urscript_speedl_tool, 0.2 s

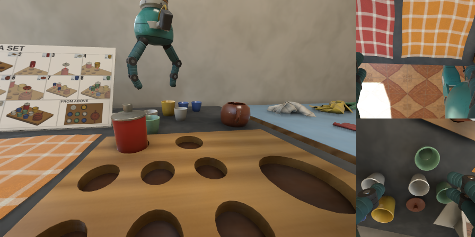R -58 0 333, -5 99 12, -87 2 -49, 81, tips 0 -49 145, 12 48 147, -12 48 147. L -386 -126 75, 0 100 0, 99 0 10, 126, tips 0 75 145, 12 -74 147, -12 -74 147. Base. Head -6 17. Camera 942, 0 29 96, 100 0 0

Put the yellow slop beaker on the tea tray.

speedl(in_tool([-0.150, -0.129, 0.028, 0.08, -0.17, 0.48]), a=5) # right
rq_move(92) # right
set_thumb([0.000, 0.000, 0.000]) # right
set_index([0.000, 0.000, 0.000]) # right
set_middle([0.000, 0.000, 0.000]) # right
speedl(in_tool([0.000, 0.000, 0.000, 0.00, 0.00, 0.00]), a=5) # left
rq_move(0) # left
set_thumb([0.000, 0.000, 0.000]) # left
set_index([0.000, 0.000, 0.000]) # left
set_middle([0.000, 0.000, 0.000]) # left
set_base([0.000, 0.000, 0.00])
set_head([0.00, 0.00])
